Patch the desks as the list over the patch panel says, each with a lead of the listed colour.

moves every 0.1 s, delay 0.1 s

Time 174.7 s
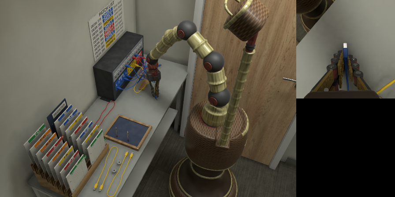C545 R510870631508597476405500468010e552720603

R501476497500501501500
R502467494500502500500
R503461488500503500500
R503459482500505500500
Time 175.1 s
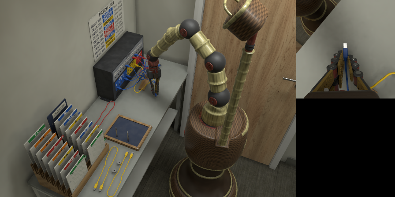C545 R510861630507597476405499470010e557715599

R502458477500507500500
R503458474499507499500
R503458473499508499500
R502458472499508500500
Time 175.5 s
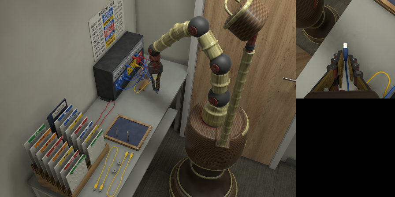C545 R511844621505597476402500478010e567705587

R502459472499508500500
R502460472499509500500
R499463471499510500500
R497465470499510500500
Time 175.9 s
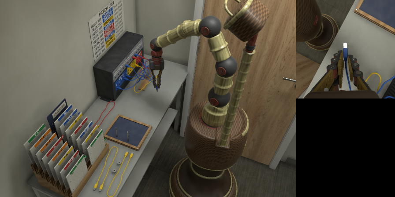C545 R512826609501597476400499491010e579697574

R495467471499510500500
R494469471498510500500
R493469470498510500500
R493469470499511500500
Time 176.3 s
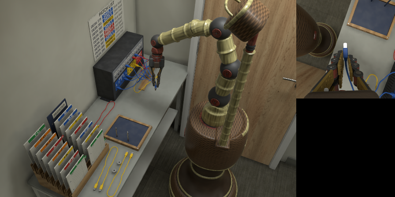C545 R510812596498597476400499506010e589693564

R494469470499511500500
R494469471499510500500
R495471474499509500500
R495475477499509500500
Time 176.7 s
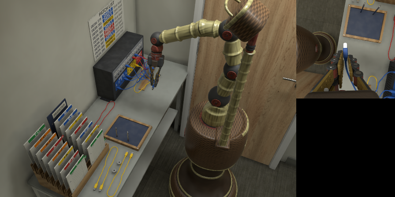C545 R507799583494597476403500522010e599692558

R496482484499507501500
R498488490
R500493496499501500500
hold
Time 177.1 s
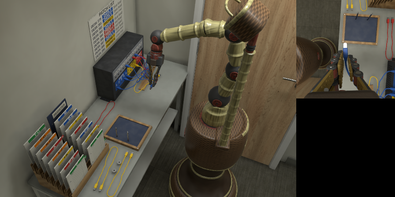C545 R505791575491597476405499531010e604691556

hold
hold
hold
R502499501
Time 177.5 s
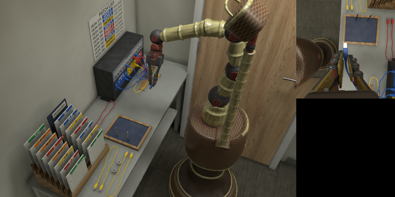C545 R505791575492597476405500532010e604691556

R502499502
R502499502
hold
hold
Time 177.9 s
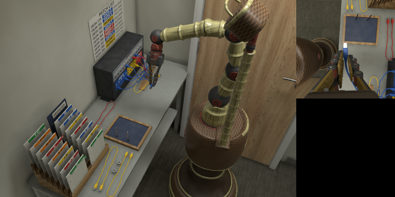C545 R505791575492597476405500532010e604691556

hold
hold
hold
hold
